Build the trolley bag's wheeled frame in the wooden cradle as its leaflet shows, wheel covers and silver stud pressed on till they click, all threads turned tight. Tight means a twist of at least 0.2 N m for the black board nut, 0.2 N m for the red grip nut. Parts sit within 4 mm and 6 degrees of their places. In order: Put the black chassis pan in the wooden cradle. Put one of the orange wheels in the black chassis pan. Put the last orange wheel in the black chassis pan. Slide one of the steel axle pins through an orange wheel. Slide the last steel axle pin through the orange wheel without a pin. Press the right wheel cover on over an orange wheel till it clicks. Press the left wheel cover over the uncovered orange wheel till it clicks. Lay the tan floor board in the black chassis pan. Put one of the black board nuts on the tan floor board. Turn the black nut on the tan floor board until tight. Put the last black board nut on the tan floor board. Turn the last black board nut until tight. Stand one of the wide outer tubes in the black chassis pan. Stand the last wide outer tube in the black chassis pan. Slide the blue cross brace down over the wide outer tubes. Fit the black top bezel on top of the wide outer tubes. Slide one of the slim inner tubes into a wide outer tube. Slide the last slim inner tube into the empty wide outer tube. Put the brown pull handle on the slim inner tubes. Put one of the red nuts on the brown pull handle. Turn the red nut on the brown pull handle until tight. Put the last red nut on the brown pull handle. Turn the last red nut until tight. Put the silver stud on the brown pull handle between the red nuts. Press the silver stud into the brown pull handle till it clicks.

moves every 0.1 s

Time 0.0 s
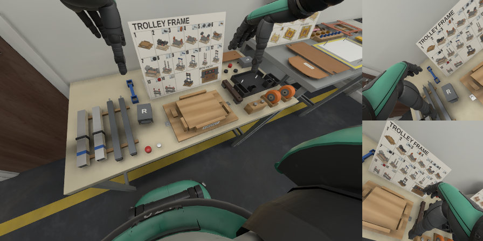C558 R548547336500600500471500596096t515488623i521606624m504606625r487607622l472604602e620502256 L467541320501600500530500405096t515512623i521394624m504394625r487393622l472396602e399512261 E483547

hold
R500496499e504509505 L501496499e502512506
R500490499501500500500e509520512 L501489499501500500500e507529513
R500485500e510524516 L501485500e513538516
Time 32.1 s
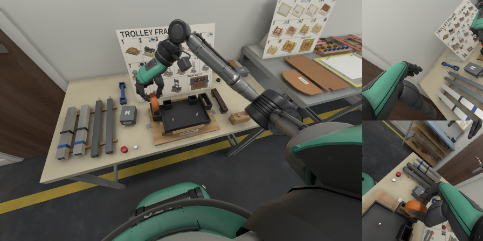C557 R478586331500600500405500470019t515530624i524563625m507564625r490542556l478542551e568568305 L392546300503597526487526404096t515512623i521394624m504394625r487393622l472396602e380556198 E483547

R500502500499501500500
R500505500
R500507500
R500507499500501500500t503523492
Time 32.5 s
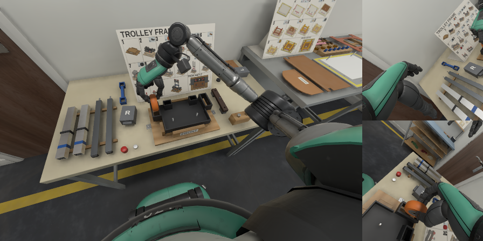C557 R478588331500600499404500471019t515530624i524563625m507564625r490542556l478542551e568569304 L392546300503597526487526404096t515512623i521394624m504394625r487393622l472396602e381556198 E483547

R500508500
R500508500
R500506500
hold
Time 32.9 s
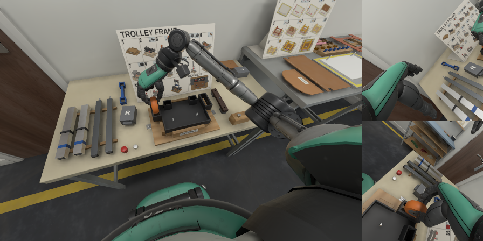C557 R478591331500600498404500472019t515530624i524563625m507564625r490542556l478542551e569570303 L392546300503597526487526404096t515512623i521394624m504394625r487393622l472396602e381556198 E483547

hold
hold
R501507500
R501515500
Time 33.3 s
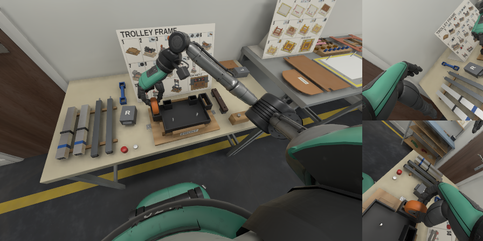C557 R478593331500600499404500472019t515530624i524563625m507564625r490542556l478542551e569571303 L392546300503597526487526404096t515512623i521394624m504394625r487393622l472396602e381556198 E483547

R500519500
R500516500
R500514499
R500512499
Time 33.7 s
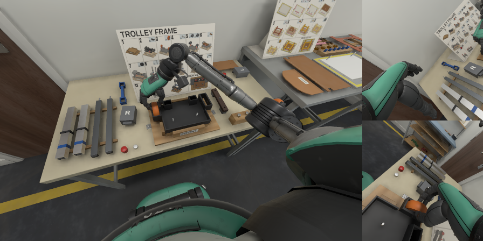C557 R478600331500600499404500472019t515530624i524563625m507564625r490542556l478542551e570573301 L392546300503597526487526404096t515512623i521394624m504394625r487393622l472396602e381556198 E483547

R500508500
hold
R500499500
hold
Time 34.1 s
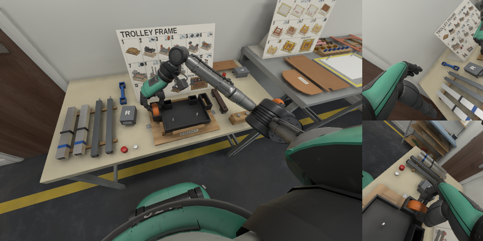C557 R478601331500600499404500472019t516530624i524563625m507564625r490542556l478542551e570574301 L392546300503597526487526404096t515512623i521394624m504394625r487393622l472396602e381556198 E483547

hold
R500499500499500500500t501512497i499494498m499495498
Rt499500500i500499500m500499500
Rt500499500i500501500m500501500
Rt500499500i500502500m500502500
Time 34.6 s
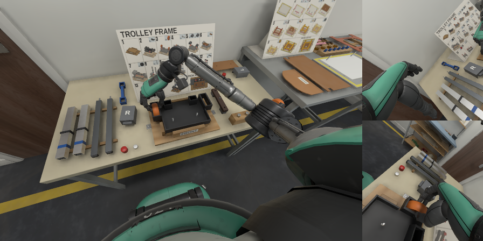C557 R478601331500600498404500472022t515528625i524564626m507564625r490542556l478542551e570574301 L392546300503597526487526404096t515512623i521394624m504394625r487393622l472396602e381556198 E483547

Rt500499500i500503500m500502500
Rt500498500i500503500m500503500
Rt500492500i500508500m500508500r500500503l500499501
Rr500499504l501498505
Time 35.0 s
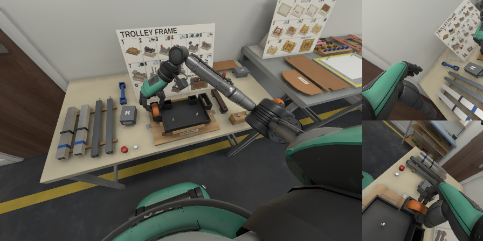C557 R478601331500600498404500472030t515525625i524569625m506569625r490542557l478541551e570574301 L392546300503597526487526404096t515512623i521394624m504394625r487393622l472396602e381556198 E483547

Rr501497504l500499504
Rr500499505l500499503
Rr500499505l500500502
hold
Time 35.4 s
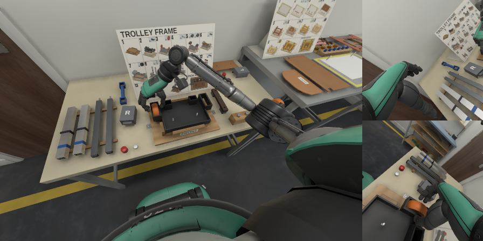C557 R478601331500600498404500472039t515520624i524574625m506574625r490540563l478540556e570574301 L392546300503597526487526404096t515512623i521394624m504394625r487393622l472396602e381556198 E483547

R501497500r500500502l501500502
R501492500r500500502
R500487500r500500501l500500502
R500485499l500500502
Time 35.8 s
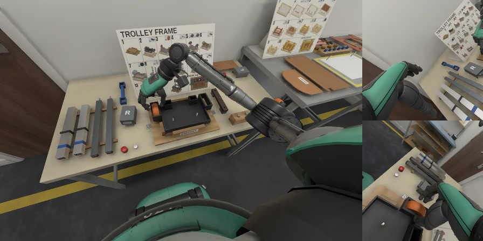C557 R478598331500600498404500472040t515519624i524574625m506574625r490540566l478539558e570573302 L392546300503597526487526404096t515512623i521394624m504394625r487393622l472396602e381556198 E483547

R500483499
R500481500
R500484500
hold
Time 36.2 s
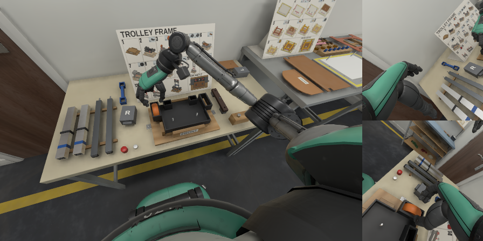C557 R478591331500600498404500472040t515519624i524574625m506574625r490540566l478539560e569571303 L392546300503597526487526404096t515512623i521394624m504394625r487393622l472396602e381556198 E483547

hold
hold
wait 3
R500500501
hold
